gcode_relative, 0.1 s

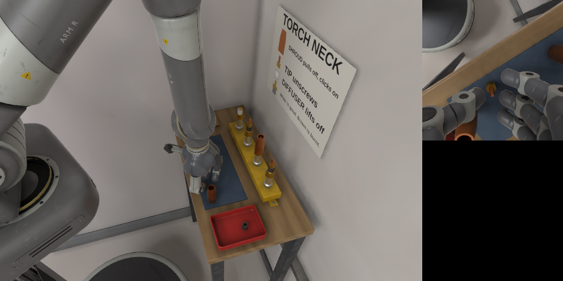R 439 -62 913, 9 5 -100, 90 43 10, 17, tips 0 -22 176, 30 19 178, 0 19 178, -30 19 178. Base. Camera 126 -442 1611, 47 50 -73, 71 -71 -3

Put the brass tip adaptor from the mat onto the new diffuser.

G91 G1 X-0.9 Y0.0 Z-6.0 A0.0 B0.0 C0.0 S12.3
M100 (thumb) 0.0 4.9 -0.1
M100 (index) 0.0 -3.5 0.1
M100 (middle) 0.0 -3.7 0.0
M100 (ring) 0.0 -3.4 0.3
